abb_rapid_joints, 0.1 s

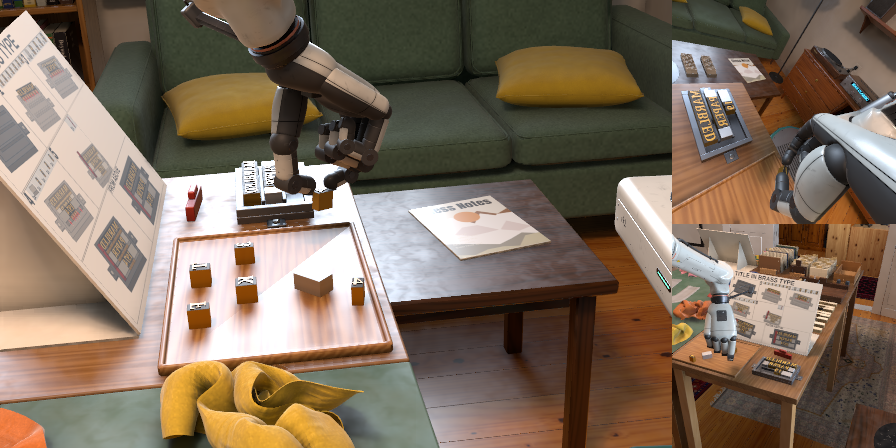R joints -7 26 95 -47 103 121, 557 -15 67, 10 8 -99, -77 -62 -12, 6, tips 24 47 155, 25 85 157, 9 63 89, -14 60 80, -31 59 73. Torso joints 431. Camera 503 997 474, 4 -91 -40, -100 -2 -5
MoveAbsJ [-6.6,26.3,94.6,-47.5,102.7,120.6], vmax, fine, tool0;
g_MoveTo 5.5;
Set_thumb [24.2,46.9,154.7];
Set_index [25.4,84.5,156.5];
Set_middle [8.9,62.8,89.3];
Set_ring [-14.5,59.9,80.3];
Set_little [-31.0,59.1,72.6];
Set_torso [430.5];

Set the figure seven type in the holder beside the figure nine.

MoveAbsJ [-0.3,28.2,91.2,-45.7,103.1,123.4], vmax, fine, tool0;
g_MoveTo 0.0;
Set_thumb [24.7,54.7,151.3];
Set_index [26.5,78.2,153.7];
Set_middle [8.9,63.3,88.8];
Set_ring [-14.6,61.1,79.8];
Set_little [-30.3,58.8,72.9];
